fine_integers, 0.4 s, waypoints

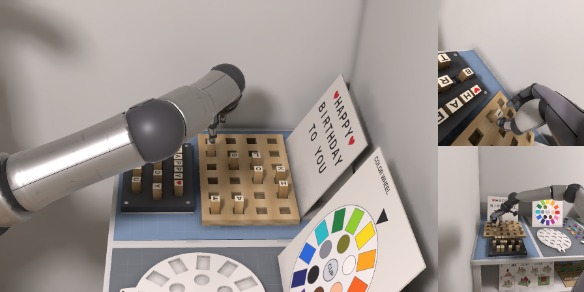R 588 -78 72, 1 0 -100, 57 82 0, 14, tips 12 21 105, 13 58 106, 5 37 62, -8 34 55. Base. Camera -194 -986 927, 53 60 -60, 77 -64 4
58778,-7781,7202,9365,29912,10,1366,1189,2110,10489,1308,5816,10569,521,3656,6185,-838,3397,5500,0,0,0

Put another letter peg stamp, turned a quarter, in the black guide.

58981,-7660,4863,9887,29775,85,1316,1248,2212,10440,1304,5790,10569,519,3664,6204,-836,3397,5510,11,-4,6
